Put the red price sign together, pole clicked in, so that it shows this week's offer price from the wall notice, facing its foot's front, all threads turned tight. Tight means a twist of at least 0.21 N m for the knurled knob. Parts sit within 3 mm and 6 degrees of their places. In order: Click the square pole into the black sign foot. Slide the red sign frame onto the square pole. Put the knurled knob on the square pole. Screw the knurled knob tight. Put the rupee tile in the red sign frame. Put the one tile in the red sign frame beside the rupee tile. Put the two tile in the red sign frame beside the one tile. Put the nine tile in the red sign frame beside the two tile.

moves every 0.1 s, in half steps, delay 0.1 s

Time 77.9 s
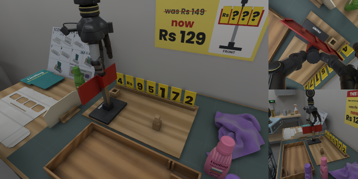C534 R466563388501600503502497600025t500475676i530597675m500523677r470596676e410414323

R498500501500584500500
R498500501500584500500
R498500501499584498500
R497500503499586498500
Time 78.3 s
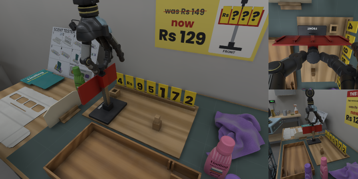C534 R466563388502600503561497579025t500475676i530595676m500523677r470595676e407414326

R497500503500586500500
R500500503500584500500
R500500503498584501500
R500500503500584500500
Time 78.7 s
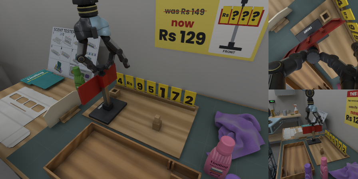C534 R466563388503600501596497527025t500475676i530595676m500523677r470595676e405414329

R500500503499584498500
R500500503499584498500
R500500503500586500500
R500500503500586500500
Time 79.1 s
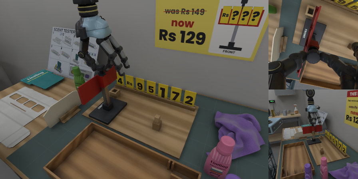C534 R466563388503600498594497466025t500475676i530595676m500523677r470595676e403414332

R500500503500586500500
R500500503500588500500
R501500502499590498500e499502511
R501500502499592498500
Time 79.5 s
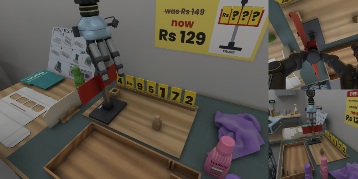C534 R466563388501600498554497416025t500475676i530595676m500523678r470595676e401414335

R501500502500592500500
R501500502500592500500
R501500502500592500500
R500500500500592500500
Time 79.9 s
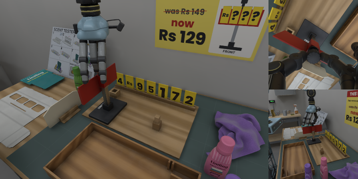C534 R466563388499600497488497401025t500475676i530595676m500523678r470595676e401415338

R500500500500582500500
R500500500500550500500
hold
hold
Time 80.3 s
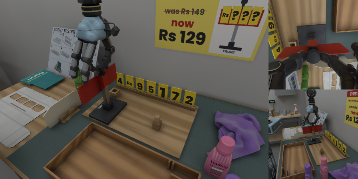C534 R466563388498600498437497422025t500475676i530595676m500523678r470595676e399415340

Rt500518493m500473489
Rt500509497m500487496
R500500500500498500500t500499500m500499500
Rm500501500
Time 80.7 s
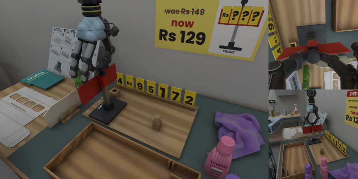C534 R466563388498600498437497422026t500475676i530595676m500524678r470595676e399415340

Rt500499500
hold
R500500500500496500500t500499500m500501500
R500500500500474500500t500495500i500504498m500504500r500504498
R500500500500448500500t500494500i500516491m500505500r500516491
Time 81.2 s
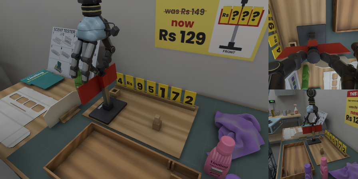C534 R466563388498600498440497420030t500473676i530595676m500526678r470595676e399415340

R500500500500428500500i500517491r500517491
R500500500500414500500t500498500i500516490m500502500r500516490
R500500500500408500500i500514490r500514490
R499500498500408500500i500510492
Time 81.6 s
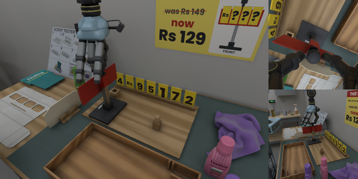C534 R466563388500600497492497400039t500468676i530614666m500530678r470614666e400415339

R499500498500410500500i500508493r500508493
R500498500501410502500i500504496r500504496
R500498500501412502500i500505496r500504496
R500500500501412502500i500503497
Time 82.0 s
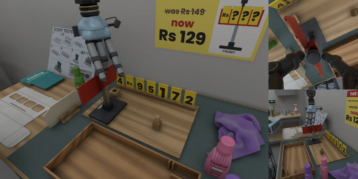C534 R466563388501600497556497417039t500468676i530620661m500530678r470620661e402414336

R499500498500412500500i500504496
R499500498500412500500i500502498
R499500498500414500500
R500500500501416502500
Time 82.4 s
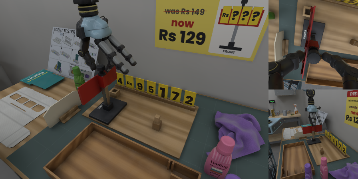C534 R466563388503600498595497469039t500468676i530625657m500530678r470621660e403414333

R500500500501416502500
R502500499501416502500
R502500499500416500500
R500500500500416500500
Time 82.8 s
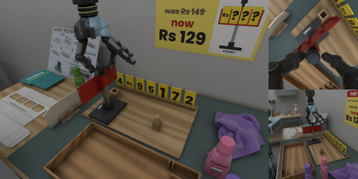C534 R466563388503600501595497531039t500468676i530625657m500530678r470621660e405414330

R500500500501416502500
R500498497501416502500
R502498499500416500500
R500500500500416500500
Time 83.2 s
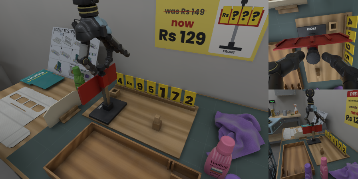C534 R466563388502600502558497581039t500468676i530625657m500530678r470621660e407414327

R500500500501416502500
R502500499501416502500
R502500499500414500500
R500500500500414500500
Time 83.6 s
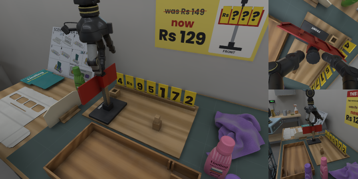C534 R466563388500600503499497600039t500468676i530625657m500530678r470621660e410414324

R500500500501414502500e523504483
R502500499501412502500
R502500499500412500500
R498500501500412500500
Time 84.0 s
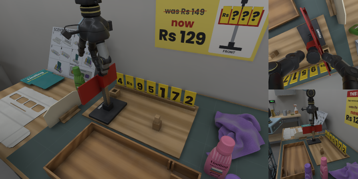C534 R466563388498600503438497579039t500468676i530625657m500530678r470621660e414415321

R498500501500410500500
R503500500501410502500
R503500500501408502500
R500500500500406500500
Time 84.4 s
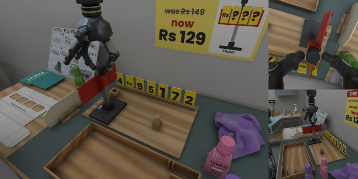C534 R466563388497600501403497523039t500468676i530625657m500530678r470621660e418416318

R498500501500404500500
R498500501500404500500
R500500500501416502500
R500500500501452502500
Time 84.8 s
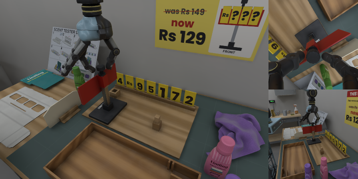C534 R466563388497600498411497454039t500468676i530625657m500530678r470621660e423417315

R500500500
hold
hold
Rt500502500m500498500r500504497
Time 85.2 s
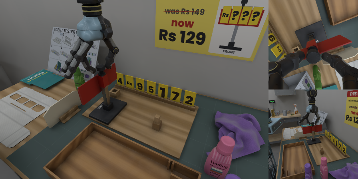C534 R466563388497600498418497443039t500468676i530625657m500530678r470621660e425418314

R502498499500502500500t500505500m500495500
hold
Rt500505500m500495500
Rt500505500m500495500
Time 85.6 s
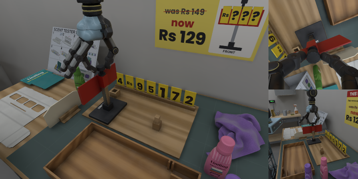C534 R466563388497600499418497444031t500472676i530625657m500526678r470624657e425418314

R500500500500504500500t500505500m500495500
R500500500500526500500t500503499i500499501m500495498
R500500500499552498500t500510496i500494505m500484494r500495504
R500502500499574498500t500517494i500493506m500474489r500493506
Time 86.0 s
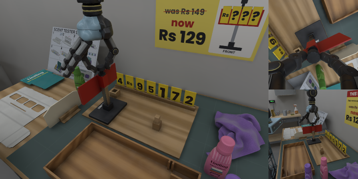C534 R466563388497600499411497455027t500474676i530625657m500524678r470624657e424418314

R500500500500588500500t500518493i500493506m500472488r500493506
R500500500500594500500t500518493i500492506m500471488r500492506
R500500500500594500500i500492506r500492506
R500500500499592498500t500518493i500492506r500492506
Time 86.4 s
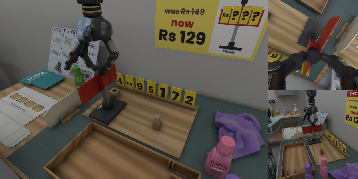C534 R466563388497600501402497518025t500475675i530615665m500523677r470615665e420416318

R500500500499592498500i500492505r500492505
R498500501500592500500i500492505r500492505
R500500500500590500500i500493504r500493504
R500500500500588500500i500493504r500493504
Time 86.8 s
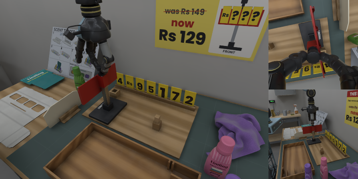C534 R466563388498600503435497576025t500475675i530606671m500523677r470606671e415415321

R498500501499588498500
R500500500499586498500i500495502r500496502
R500500500500584500500
R500500500500584500500i500497501r500497501
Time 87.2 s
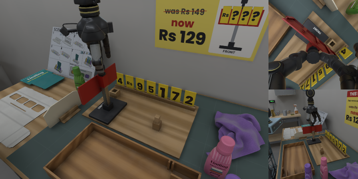C534 R466563388500600503494497600025t500475675i530598675m500523677r470599675e411414323

R500500500500586500500i500497501
R498500501498586501500r500497501
R498500501498584501500
R498500501499584498500
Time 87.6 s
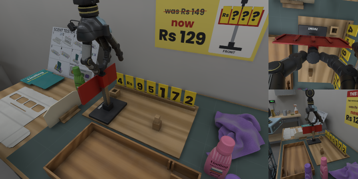C534 R466563388501600503555497583025t500475675i530595676m500523677r470596676e408414326

R498500501499584498500
R498500501499584498500
R500500500500584500500e495502510
R500500500500584500500
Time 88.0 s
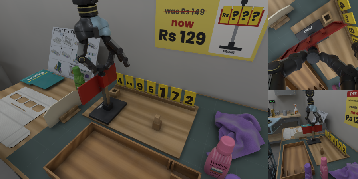C534 R466563388503600501593497535025t500475675i530595676m500523677r470595676e405414329

R500500500500586500500
R498500501498586501500
R498500501498584501500
R501500502499584498500
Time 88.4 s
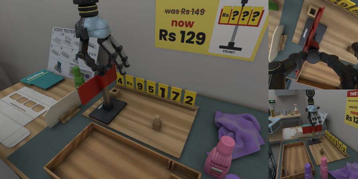C534 R466563388503600499596497473025t500475675i530595676m500523677r470595676e404414331

R498500501499586498500
R498500501500588500500
R501500502500588500500
R501500502500590500500
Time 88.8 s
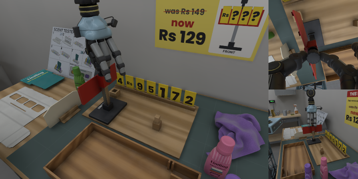C534 R466563388502600497560497420025t500475675i530595676m500523677r470595676e402414335

R501500502500592500500
R500500500500592500500
R500500500499592498500
R501500502499590498500
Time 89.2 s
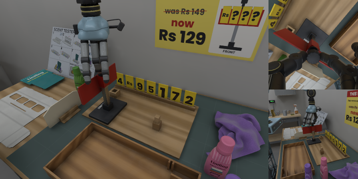C534 R466563388499600497497497400025t500475675i530595676m500523677r470595676e401415338

R501500502500590500500e497502508
R500500500500584500500
R500500500500552500500
hold
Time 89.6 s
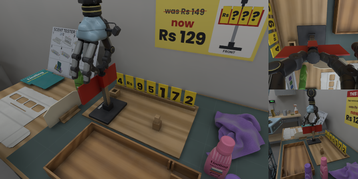C534 R466563388498600498439497421025t500475675i530595676m500523677r470595676e399415340

hold
Rm500473489r500499500
Rt500508498m500487496
R500500500500498500500t500499500m500499500r500501500
Rm500501500r500501500
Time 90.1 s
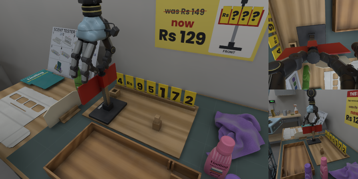C534 R466563388498600498437497422025t500475675i530595676m500523678r470594676e399415341

Rt500499500
hold
R500500500500496500500t500499500m500501500
R500500500500476500500t500495500i500504498m500504500r500503498
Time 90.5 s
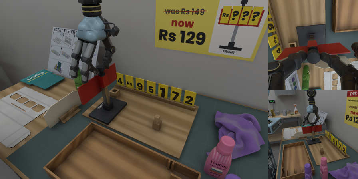C534 R466563388498600498438497422029t500473676i530595676m500525678r470596676e399415341

R500500500500452500500t500494500i500515492m500505500r500516491
R500500500500430500500i500517491r500520489
R500500500500416500500t500498500i500516490m500502500r500519488
R500500500501410502500i500514490r500513490
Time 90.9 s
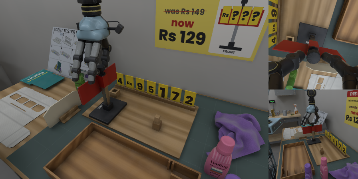C534 R466563388499600497473497404039t500468676i530610668m500530678r470613667e400415340

R499500498501408502500i500512491r500505496
R499500498500408500500i500509493r500503497
R500498500500410500500r500505496
R500498500501410502500r500506495
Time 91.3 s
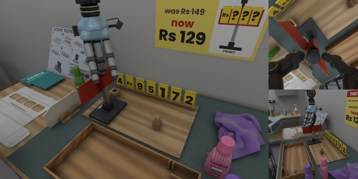C534 R466563388501600497540496408039t500468676i530623658m500530678r470619662e402415337

R500500500501412502500
R499500498501412502500
R499500498500412500500
R500500500500414500500
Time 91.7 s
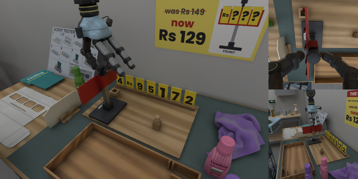C534 R466563388502600498588497453039t500468676i530624657m500530678r470624658e403414334

R500500500501414502500
R500500500501416502500
R500500497501416502500
R499500498501416502500
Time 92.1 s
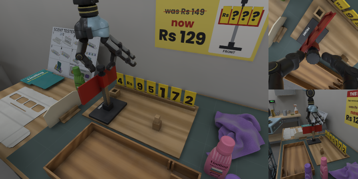C534 R466563388503600500599497514039t500468676i530624657m500530678r470624658e405414331

R502500499500418500500
R502498499500418500500
R500498500501416502500
R500500500501416502500
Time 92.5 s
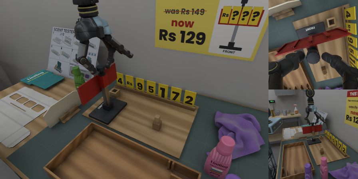C534 R466563388502600501572497570039t500468676i530624657m500530678r470624658e407414328

R502500499501418502500
R502500499500428500500
R500500500500458500500
hold
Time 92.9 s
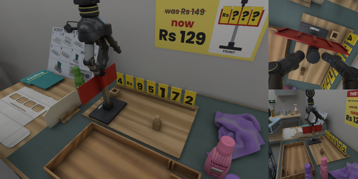C534 R466563388501600503524497597039t500468676i530624657m500530678r470624658e409414325

R500500500
hold
Rt500502500m500498500
R500498500t500505500m500495500
hold
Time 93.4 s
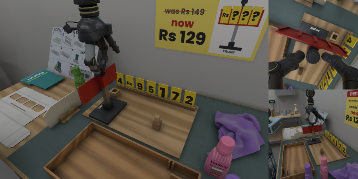C534 R466563388501600503522497597038t500468676i530624657m500529678r470624658e410414325

R500498497t500505500m500495500
Rt500505500m500495500
Rt500505500m500499500
R500500500t500501500m500497499
Rt500508497i500497503m500485495r500499501
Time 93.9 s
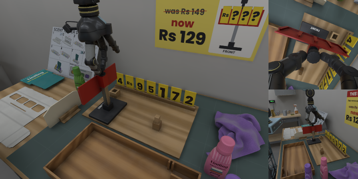C534 R466563388501600503523497597028t500474676i530624657m500526679r470624658e409414325

R500500500500508500500t500516494i500493506m500473489r500495504
R500502500500530500500t500520492i500493506m500468486r500491507
R500502500500554500500i500492506r500492507
R500502500500570500500t500520492i500492506m500468486r500492506
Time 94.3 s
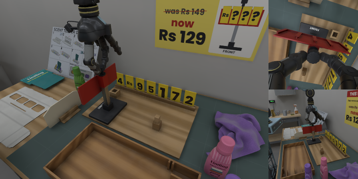C534 R466563388501600503537497593025t500475675i530618663m500523678r470617663e409414325

R500502500499580498500i500492506r500492505
R500504500499582498500i500492505r500492505
R500504500500582500500i500493505r500492505
R500506500500582500500i500495503r500492505
